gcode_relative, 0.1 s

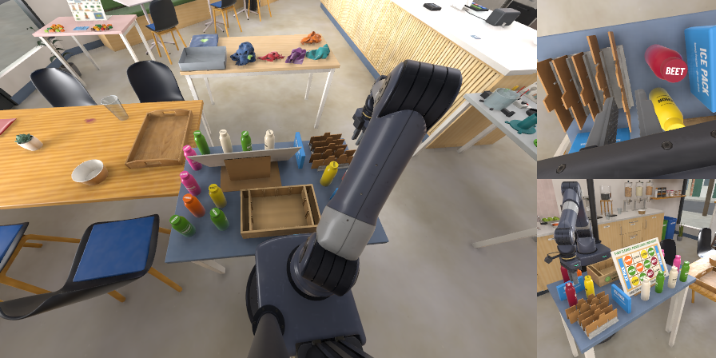R 520 -288 1051, -1 0 -100, -99 -14 1, 24. Base. Head -6 57. Camera 11 145 1602, 54 -6 -84, -11 -99 0

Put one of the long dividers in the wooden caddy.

G91 G1 X5.6 Y1.8 Z-18.6 A0.0 B0.2 C-1.5 S23.7
